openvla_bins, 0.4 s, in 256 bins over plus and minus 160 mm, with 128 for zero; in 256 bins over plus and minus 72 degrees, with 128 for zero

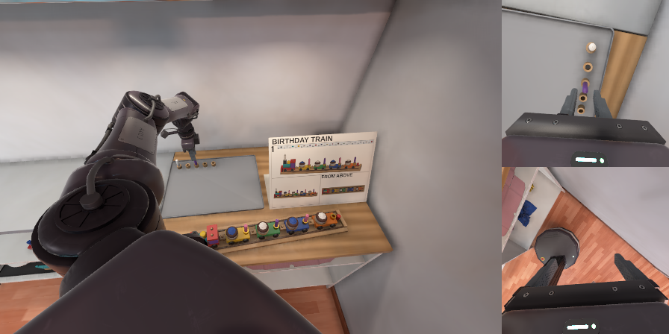R 409 424 222, 0 67 74, 74 50 -45, 110. L -271 -55 908, 0 67 74, -17 -73 66, 30. Base. Head 42 48. Camera 721, 0 -67 -74

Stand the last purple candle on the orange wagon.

128 128 128 128 128 128 255 128 144 145 128 128 128 70 128 128 128 128 128
